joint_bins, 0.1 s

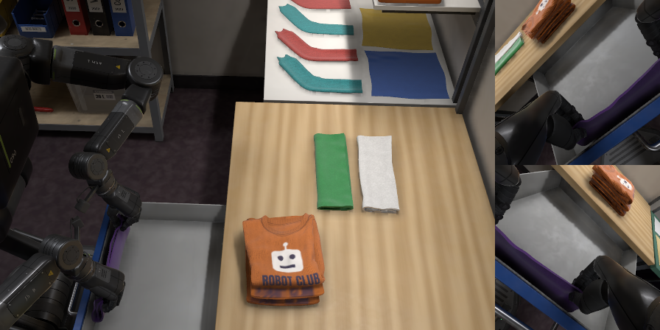R joints 27 71 -49 139 39 -75 59, 305 -253 779, -24 -3 -97, 97 9 -24, 0, tips 15 33 124, 21 48 125, 3 47 126, -12 47 121, -28 49 109. L joints 79 11 -104 120 46 -91 108, 306 -41 779, -23 2 -97, -97 8 23, 2, tips 15 -30 125, 21 -47 125, 3 -47 126, -13 -47 121, -28 -49 109. Torso joints 249. Base. Camera 684 -939 2009, -3 68 -74, 100 4 0

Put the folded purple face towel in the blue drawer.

127 126 127 124 127 129 126 0 128 128 128 128 128 128 128 128 128 128 128 128 128 128 128 126 128 127 126 126 131 127 0 128 128 128 128 128 128 128 128 128 128 128 128 128 128 128 128 128 128 128
